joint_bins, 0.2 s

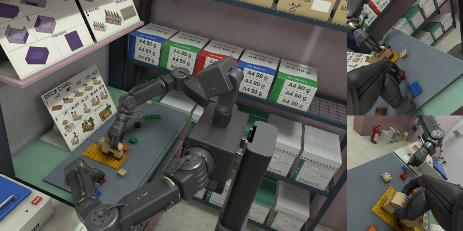R joints 93 36 -105 99 114 -46 -41, 480 -33 101, 0 0 -100, -2 100 0, 40, tips 13 14 104, 20 66 105, 6 66 105, -8 35 48, -19 35 44. L joints 68 63 -82 106 108 -59 -58, 440 199 56, 0 0 -100, 1 100 0, 26, tips 13 -13 91, 13 -66 91, 5 -36 62, -9 -34 55, -17 -33 50. Torso joints 741. Base. Camera -49 920 1024, 24 -80 -56, -92 -38 14

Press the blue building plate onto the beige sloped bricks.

141 136 125 136 136 124 128 138 128 128 128 128 128 128 128 127 128 128 129 130 129 126 131 129 129 128 129 128 127 129 83 128 128 128 128 128 128 128 128 128 128 128 128 128 128 128 125 128 128 128
